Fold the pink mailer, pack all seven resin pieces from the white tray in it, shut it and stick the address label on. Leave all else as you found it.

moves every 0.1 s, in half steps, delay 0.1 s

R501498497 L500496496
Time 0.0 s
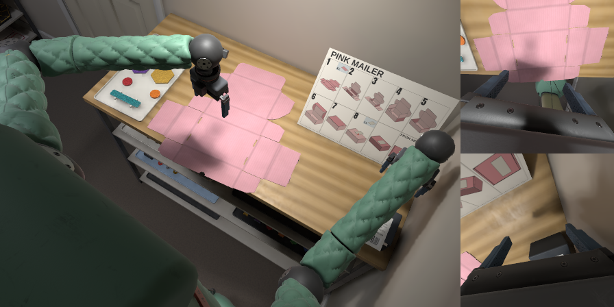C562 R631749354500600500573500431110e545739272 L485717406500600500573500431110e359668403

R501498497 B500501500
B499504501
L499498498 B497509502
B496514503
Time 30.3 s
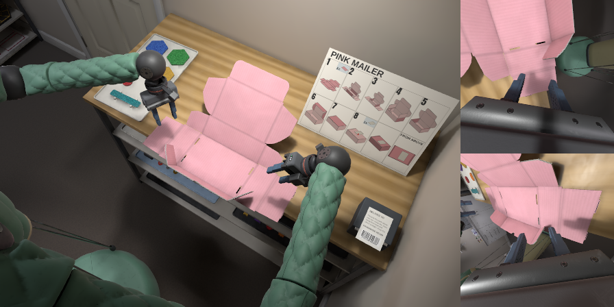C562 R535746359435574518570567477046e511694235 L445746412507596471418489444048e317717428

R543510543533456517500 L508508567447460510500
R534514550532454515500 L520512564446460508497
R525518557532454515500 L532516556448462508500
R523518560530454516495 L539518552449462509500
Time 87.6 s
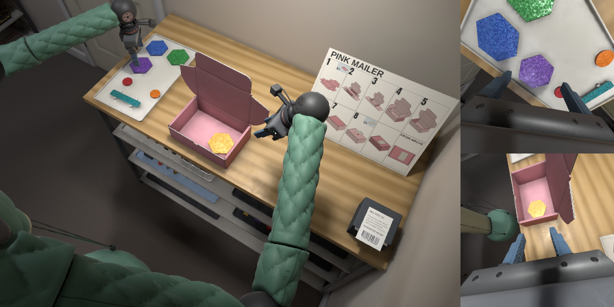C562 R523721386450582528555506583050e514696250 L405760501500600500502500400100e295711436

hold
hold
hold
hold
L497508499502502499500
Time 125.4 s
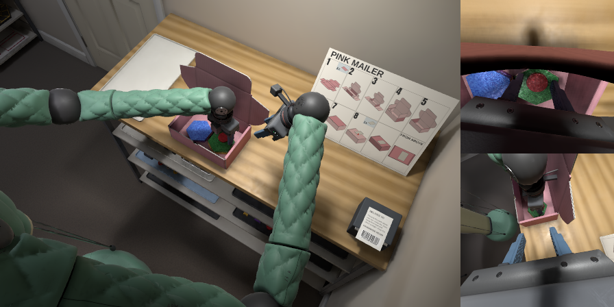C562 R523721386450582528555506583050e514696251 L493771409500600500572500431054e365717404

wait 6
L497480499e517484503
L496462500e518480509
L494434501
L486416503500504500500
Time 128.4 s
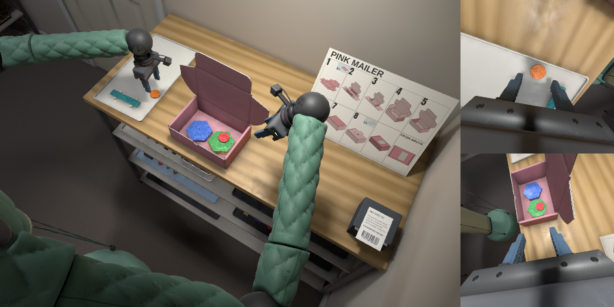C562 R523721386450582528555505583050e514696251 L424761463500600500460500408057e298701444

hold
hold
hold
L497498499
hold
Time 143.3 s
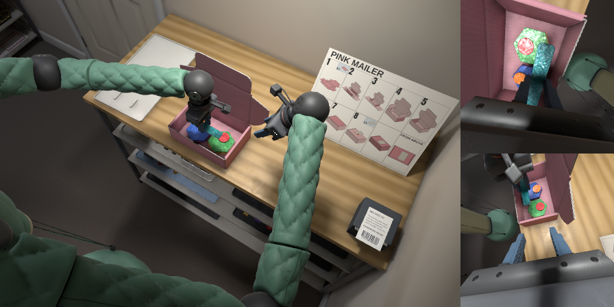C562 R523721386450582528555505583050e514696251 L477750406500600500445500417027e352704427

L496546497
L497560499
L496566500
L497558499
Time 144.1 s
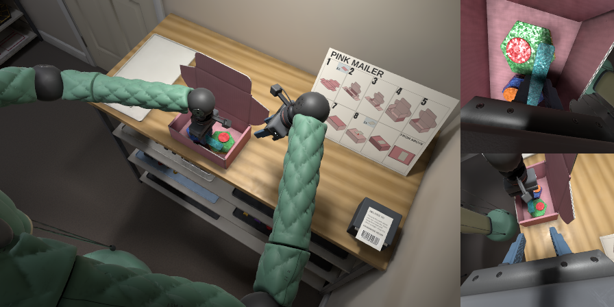C562 R523721386450582528555505583050e514696251 L477770406500600500445500417027e351711422

L497498499500502500513
L496496500500500500500
L497496499
hold
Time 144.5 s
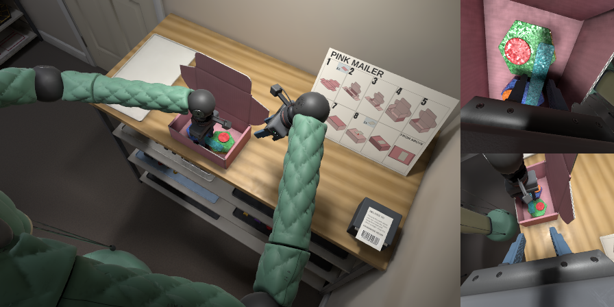C562 R523721386450582528555505583050e514696251 L477771406500600500444500417040e351711422

hold
hold
L497484499
L497466499
L496436500
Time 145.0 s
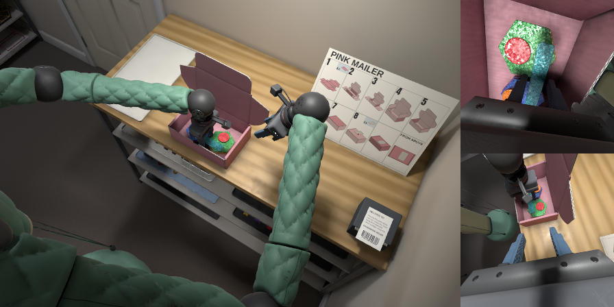C562 R523721386450582528555506583050e514696251 L477769406500600500444500417040e351710422

L491412504499500498505e507470523
L478398515495500494500e485470534
L462394527491500487504e461478539
L443400543486500480500
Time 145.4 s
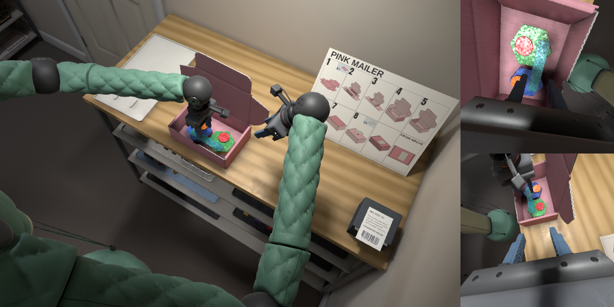C562 R523721386450582528555505583050e514696251 L475754407502600499444500417045e348706427

L430410552481500476500
R501496506 L423418560479500475500
R506494513 L423422565479498475504
R516494523502500499500 L426434572481498474500
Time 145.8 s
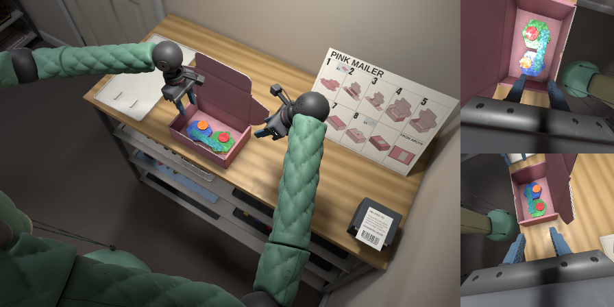C562 R524721387450582528555505583050e514696252 L462734418519597487444499417044e328705436

R522494531 L431442583481500474500
R526492539501500497500 L442454591481500474500
R526492540501500497500 L462464594481500474500
R525490541 L492478597483500479500
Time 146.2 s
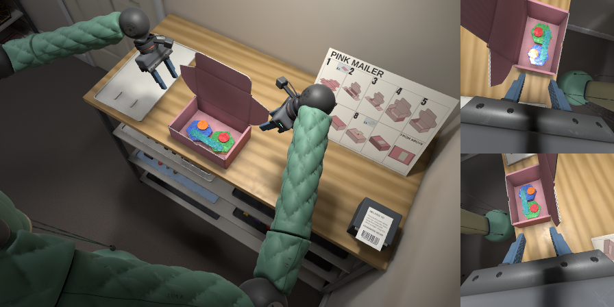C562 R528720393450582529555504583050e514696259 L448722435536589474445498417048e306705440

R525492537502502499500 L516488597488500486505
R518494527 L527494574
R512494516501500497500 L519498548498498496500
L509496522
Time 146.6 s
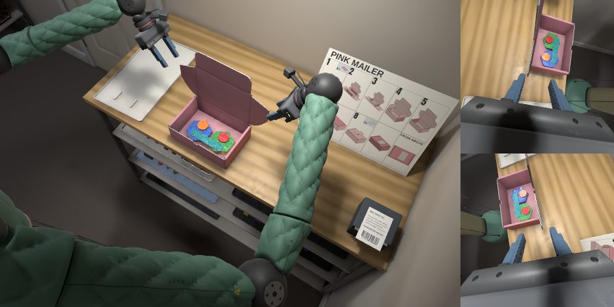C562 R534720401451582530556504583050e515696268 L450719455546582466444496417051e305704441

L499496507502500499497
hold
hold
hold
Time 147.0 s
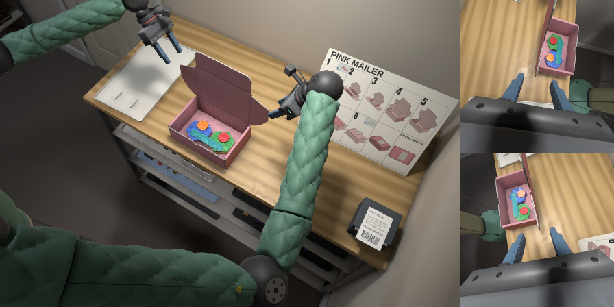C562 R534719402451582529555503583050e515695269 L451719458546582466444497417051e307703442

hold
hold
hold
L496496497
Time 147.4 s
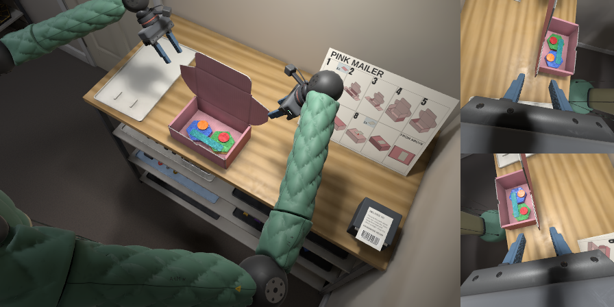C562 R534719403451582529555503583050e515696269 L452719458546582466444497417050e307703442

hold
hold
hold
R497496499
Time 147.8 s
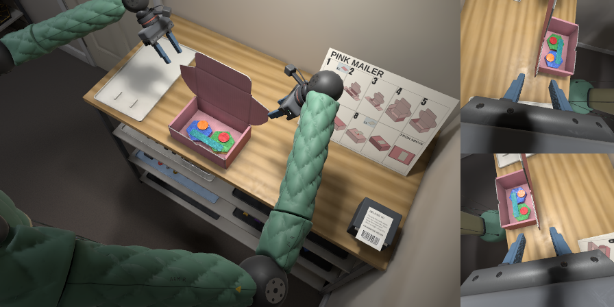C562 R534719402451582530555503583050e515696269 L452719458546582466444497417050e307703442

R497494499
hold
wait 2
R492506502500498500500 L502506495
R486518507500496500500 L508518489500498500500
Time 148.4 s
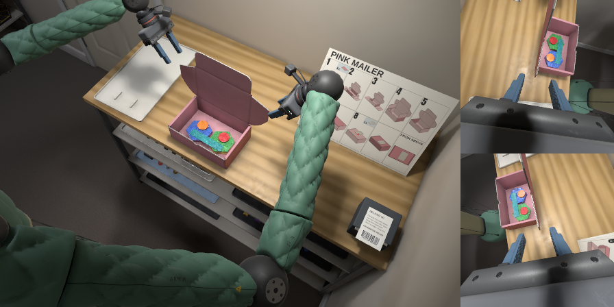C562 R534719402451582529555503583050e515695269 L452719458546582466444497417050e307703442

R476532514501494502500 L516532483
R471542519501492502500 L521542479498498501500
R470544517500494500500 L521544479
R471538514 L520538481
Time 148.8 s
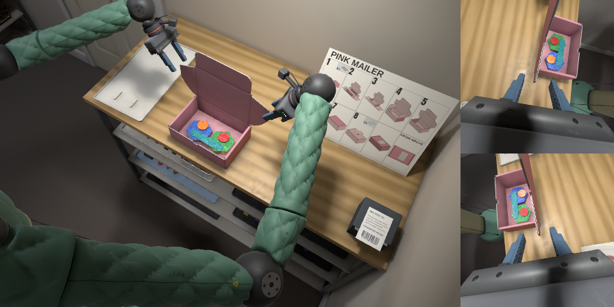C562 R530727406449582527551503586050e513698272 L456727454546582466445496416050e310706440

R479524508 L512524488
R486512503 L505512491
hold
hold
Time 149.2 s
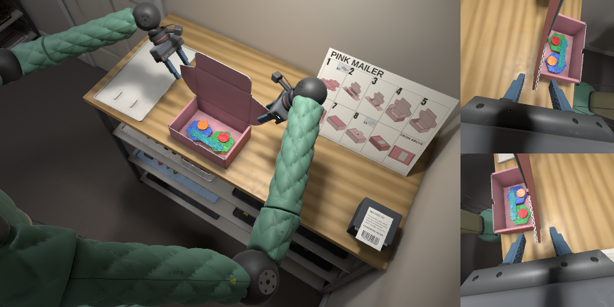C562 R527732407449582527551503586050e511701273 L459732452546582466445496416050e312708437

R497496499500500500460 L498496501500500500460
R498498501500500500460 L498498501500500500460
R498498501500500500460 L497498499500500500460
R497496499500500500461 L497498499500500500469
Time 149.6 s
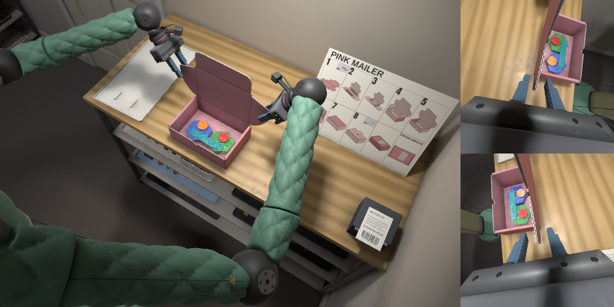C562 R527733408449582527551503586029e511702274 L459733452546582466445496416020e312708437

L497496499
hold
hold
hold
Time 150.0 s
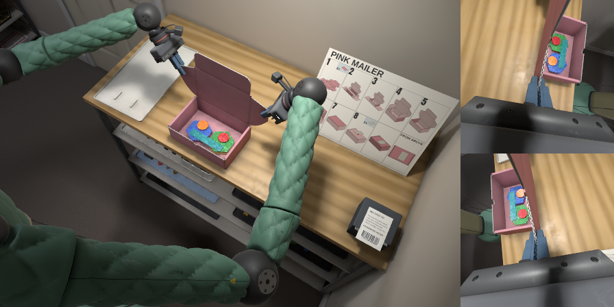C562 R527732408449582527551503586002e511702274 L459733452546582466445496416002e312709437

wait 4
L497494499
hold
hold
hold
R493496495499508498500 L493496495500490500500
R489496492499520498500 L493496490502480499500
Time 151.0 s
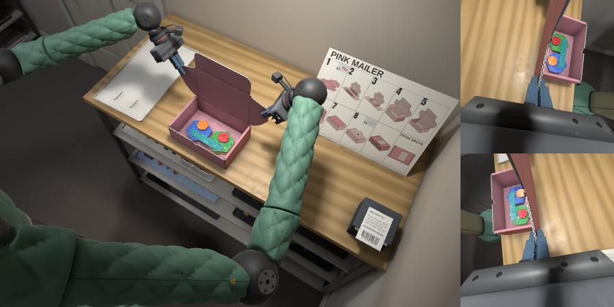C562 R527732408449581527551504586002e511702274 L459732452546582466445496416002e312708437

R484496486501538497500 L489494483502464499500
R479496479501552497500 L488494475502450499500
R473498477503560496500 L489496468504442498500
R472498478503564496500 L492498466503438496500
